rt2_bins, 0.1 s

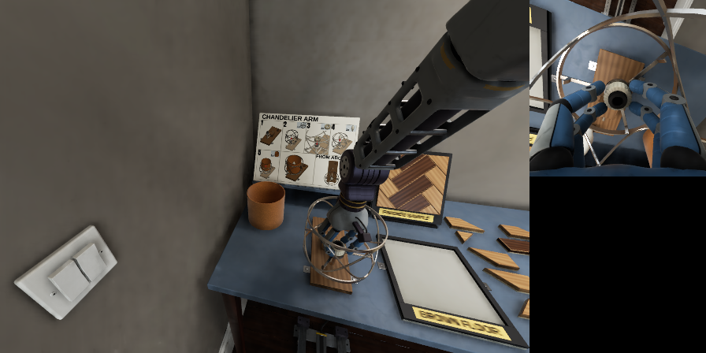R 695 95 139, 0 1 -100, -33 94 1, 33, tips 18 -25 147, 18 24 146, -18 25 147, -18 -24 146. Base. Camera 296 211 590, 83 20 -53, 23 -97 0

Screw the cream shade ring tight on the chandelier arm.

0 128 128 128 128 128 172 187 128 128 128 128 128 128 128 128 128 128 128 128 128 128 128
